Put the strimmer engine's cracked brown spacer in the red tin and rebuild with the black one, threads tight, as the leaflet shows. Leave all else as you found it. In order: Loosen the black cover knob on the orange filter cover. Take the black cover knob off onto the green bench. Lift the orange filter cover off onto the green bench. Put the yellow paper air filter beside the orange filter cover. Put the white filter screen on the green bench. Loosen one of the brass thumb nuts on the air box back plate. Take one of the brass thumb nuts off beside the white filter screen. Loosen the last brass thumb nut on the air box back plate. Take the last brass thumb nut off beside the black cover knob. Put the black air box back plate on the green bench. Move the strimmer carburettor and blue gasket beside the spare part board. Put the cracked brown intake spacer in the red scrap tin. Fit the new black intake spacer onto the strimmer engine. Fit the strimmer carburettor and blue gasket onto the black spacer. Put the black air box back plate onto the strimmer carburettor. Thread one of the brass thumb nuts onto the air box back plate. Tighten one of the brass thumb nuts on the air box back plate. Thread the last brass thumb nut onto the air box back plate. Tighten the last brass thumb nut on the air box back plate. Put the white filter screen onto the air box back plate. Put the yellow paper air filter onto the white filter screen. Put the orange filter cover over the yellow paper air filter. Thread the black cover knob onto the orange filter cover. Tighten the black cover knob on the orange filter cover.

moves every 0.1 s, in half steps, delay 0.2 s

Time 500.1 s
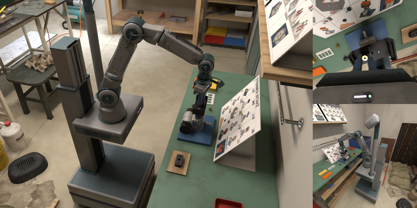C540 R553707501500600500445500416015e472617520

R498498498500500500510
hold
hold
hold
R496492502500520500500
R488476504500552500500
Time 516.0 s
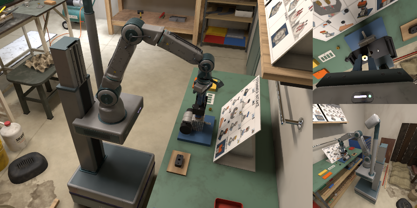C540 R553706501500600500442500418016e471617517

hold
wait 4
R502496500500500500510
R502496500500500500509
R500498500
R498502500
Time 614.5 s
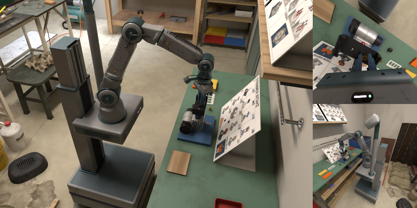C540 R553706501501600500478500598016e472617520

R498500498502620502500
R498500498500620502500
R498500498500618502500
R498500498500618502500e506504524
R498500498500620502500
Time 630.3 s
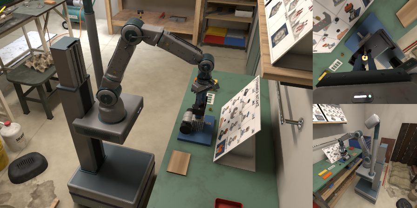C540 R553706501500600500411500454015e471617516

R498500498500620502500
R498500496500620502500
R498500496500620502500
R498500498500622502500
R498500498500622502500
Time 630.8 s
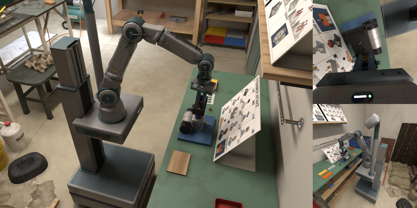C540 R553706501501600500426501567015e472617521

R498500498502620502500
R498500498502620502500e508504522
R498500498502620502500
R498500498500620502500
R498500498502620502500
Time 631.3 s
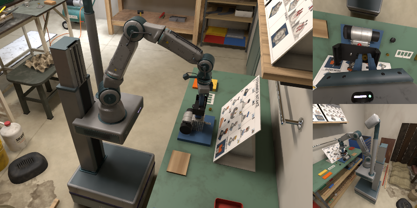C540 R553706501501600500516500599015e473617525

R498500498502620502500
R498500498502620502500
R498500500500620502500e509508528
R498500500500620502500
R498500500500620502500
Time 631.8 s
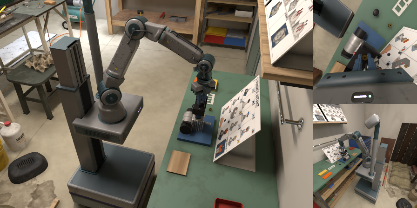C540 R553706501501600500595499531015e474618530

R498502500500620502500
R498502500500620502500
R500502500500620502500e515516538
R500502500502620502500
R500502500502620502500
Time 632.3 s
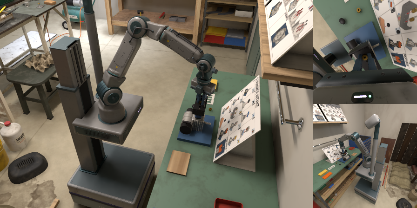C540 R553706501501600500570499429015e476620537

R500502500500620502500
R500502500500620502500
R500502498500616502500e535544563
R500502498502592502500e543556571
R500502498500564502500e547568571
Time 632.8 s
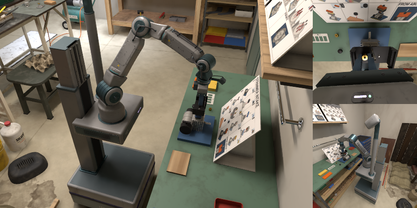C540 R553706501501600500469500405015e480625547

R500502496500548502500e561596579
R500502498500540500500e569614577
R500502498498524500500e545580547
hold
hold
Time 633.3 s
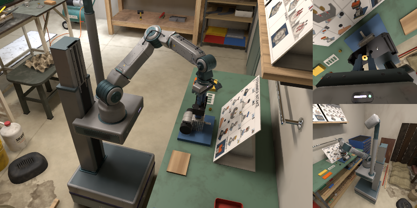C540 R552706501500600501427501432016e494646567

R500502498500502500510
hold
R500500498
R500484500e502502500
R500462500e504502500
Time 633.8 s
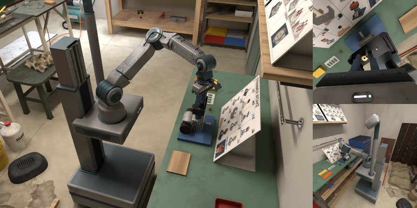C540 R553706501500600500425500433026e496650569

R500436500e504500496
R500418500500498500500e506498490
R510424512500476500500e498490488
R521446530500448500500e488478490
R533470551500418500500e480474494
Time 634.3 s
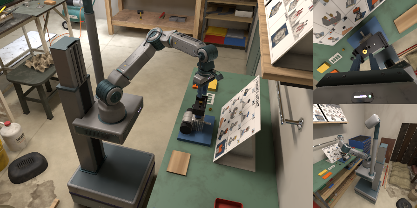C540 R553690502500600500430500429026e496649567

R541486563500398500500e480474496
R547498567500388498500e482478496
R547504567502388498500e488482494
R543514563502388498500e492488494
R541524559500386498500e496492494
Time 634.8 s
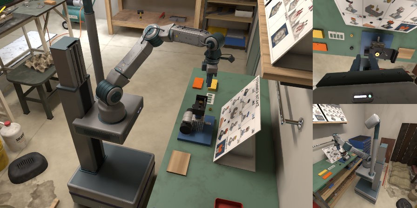C540 R563686516500600500502500400026e492644566

R537538555500386498500e498498498
R533550551500386498500e502502498
R527560540500386498500e504502498
R521566532500386498500e504500496
R514572522502386498500e504500494
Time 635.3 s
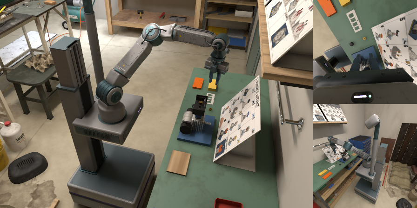C540 R574698531500600500592500462026e492643565

R508576514500386498500e506500492
R504578506500388498500e508500490
R502580502500388498500e510500488
R500580500500390498500
R500576500500396500500
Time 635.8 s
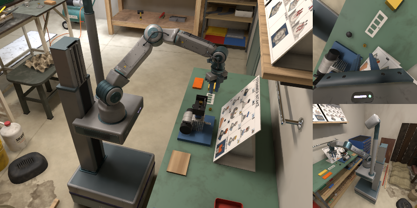C540 R576716535500600500586500552026e493643564

R500562502500412500500
R500550500500428498500
R498534500500448498500e506504494
R500522500500468500500
R500512500500484500500
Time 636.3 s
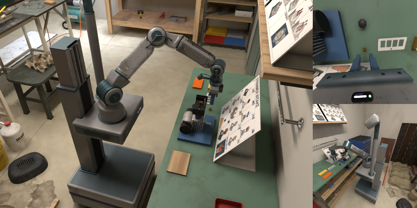C540 R576734535500600500518500598026e497643559

hold
hold
hold
R500500500
hold
hold
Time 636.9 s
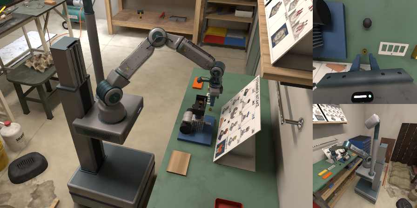C540 R576735535500600500511500599026e497644559

R500514500500500500504
R498530500
R498544498
R500546498
R500538500
R500524500
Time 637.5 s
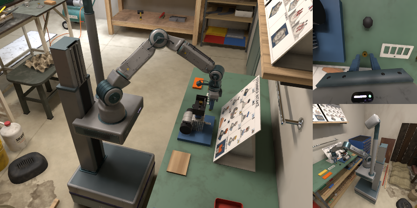C540 R576742535500600500511500599030e499646559

hold
hold
R500500500
hold
R500500500500500500482
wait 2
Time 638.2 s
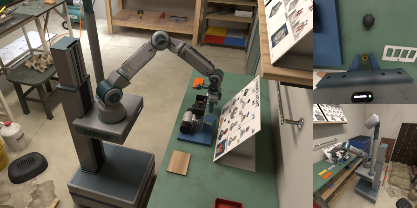C540 R576747535500600500511500599030e501648559

hold
R500496500
R500482500500498500495
R500462500500490500500
R498438500500466500500e480472492
R498420498500442500500
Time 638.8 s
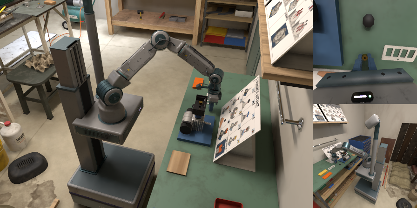C540 R576744535500600500509500600016e499646558

R500402500500418500500
R500390498500404500500
R498382498500396500500e469454459
R496382496500394500500e471458461
R492388486500394500500e471462457
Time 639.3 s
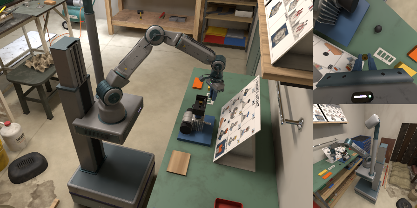C540 R576723535500600500454500589016e493637552

R483396472500394498500e469462453
R469408453500394498500
R459420437500394500500
R447442423500394500500
R442466415500394500500
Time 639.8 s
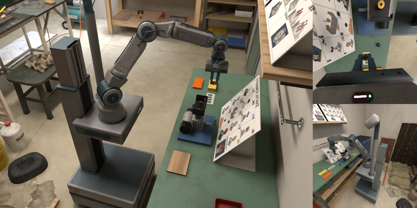C540 R572694529501600500401501511016e484626540

R434482411500394500500
R436494413500400500500
R455500439500430500500
R477500470500464500500
R490500486500482500500e494498502
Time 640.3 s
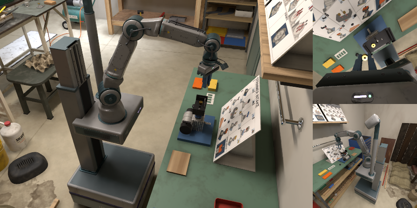C540 R556686507500600500433500425016e470616526

R490500488500486500500
R490500488500484500500
R490500486500484500500
R490500486500486500500
R490502486500486500500e490496474
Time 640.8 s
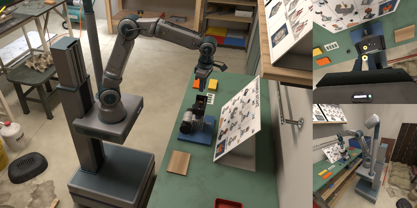C540 R552686501500600500454500411016e467615524

R490500486500486500500e485494460
R490500484500486500500e483496452
R490498488500484500500e483496452
R490500488500484500500e485498450
R490500488500486500500e483500448
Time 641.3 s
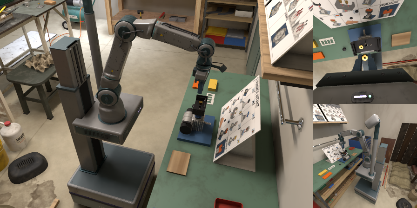C540 R549686497500600501465500406016e464614517

R490504488500484500500e485506442
R492506488500480500500e487510434
R494508488500478500500e489514430
R494510488500476500500e491516428
R494510490500476500500e493520428
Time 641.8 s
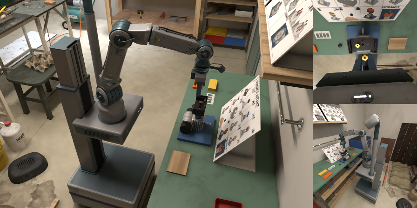C540 R547687494500600500480500402016e460615502

R494510490500476500500e493524428
R494512490500478500500e495530428
R500528490500478500500e505534430
R508552494502478500500e517540434
R510558498502484500500e521540444
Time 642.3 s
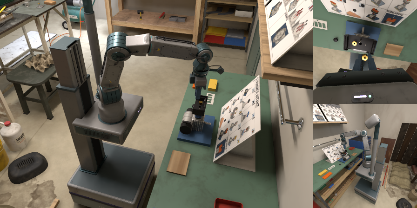C540 R545689491500600500501500400016e458621483

R508546498e517534456
R502524498e511522472
Re504510488
hold
R500500502
